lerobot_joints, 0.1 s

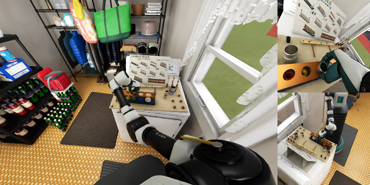R joints 43 -9 67 -43 -95 66, 596 -248 1038, 3 0 -100, 35 -94 1, 29, tips 15 25 124, 24 69 125, 6 69 125, -10 42 56, -22 42 51. Torso joints 443. Base. Head -26 43. Camera 67 -39 1558, 66 -32 -69, -44 -90 0
{"j1.pos": 42.6, "j2.pos": -9.5, "j3.pos": 67.4, "j4.pos": -42.8, "j5.pos": -95.2, "j6.pos": 65.8, "grip.pos": 30, "thumb_x.pos": 15.0, "thumb_y.pos": 25.3, "thumb_z.pos": 123.9, "index_x.pos": 23.9, "index_y.pos": 69.5, "index_z.pos": 125.2, "middle_x.pos": 6.2, "middle_y.pos": 69.5, "middle_z.pos": 124.7, "ring_x.pos": -10.5, "ring_y.pos": 42.2, "ring_z.pos": 56.1, "little_x.pos": -22.1, "little_y.pos": 41.9, "little_z.pos": 50.8, "t1.pos": 443.3, "forward.pos": 0.0, "left.pos": 0.0, "turn_left.pos": 0.0, "pan.pos": -25.8, "tilt.pos": 43.1}

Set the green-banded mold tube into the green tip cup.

{"j1.pos": 42.6, "j2.pos": -9.5, "j3.pos": 67.4, "j4.pos": -42.8, "j5.pos": -95.1, "j6.pos": 65.8, "grip.pos": 32, "thumb_x.pos": 15.0, "thumb_y.pos": 23.3, "thumb_z.pos": 123.9, "index_x.pos": 23.9, "index_y.pos": 71.5, "index_z.pos": 125.2, "middle_x.pos": 6.2, "middle_y.pos": 71.5, "middle_z.pos": 124.7, "ring_x.pos": -10.7, "ring_y.pos": 42.4, "ring_z.pos": 56.0, "little_x.pos": -21.4, "little_y.pos": 41.1, "little_z.pos": 51.4, "t1.pos": 443.3, "forward.pos": 0.1, "left.pos": 0.0, "turn_left.pos": 0.0, "pan.pos": -25.8, "tilt.pos": 43.1}
